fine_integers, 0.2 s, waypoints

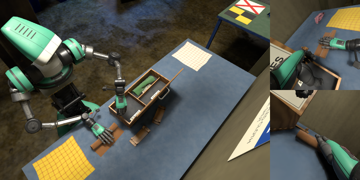R 594 22 787, 54 15 -83, 84 0 55, 29, tips 54 105 74, 27 143 97, 4 153 102, -18 145 97, -40 123 85. L 545 177 958, -22 -3 -97, -84 52 17, 70, tips 15 -4 125, 21 -89 125, 4 -89 126, -13 -90 121, -28 -91 108. Base. Camera 1047 -174 2069, -39 41 -82, 70 71 2
59352,2248,78697,18934,19915,7266,2853,5447,10458,7385,2665,14320,9688,410,15301,10197,-1802,14512,9691,-3972,12311,8500,54469,17723,95821,14458,-25462,-1176,7034,1456,-375,12465,2111,-8905,12536,440,-8915,12560,-1273,-8989,12148,-2753,-9104,10802,0,0,0

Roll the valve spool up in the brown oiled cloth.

60242,2321,78542,18928,19925,7260,2952,5555,10341,7467,2675,14301,9700,412,15298,10202,-1832,14428,9739,-3972,12270,8493,54493,17739,95851,14476,-25444,-1174,6987,1462,-386,12468,2107,-8926,12535,444,-8935,12562,-1269,-9008,12147,-2760,-9111,10819,-1,-10,1
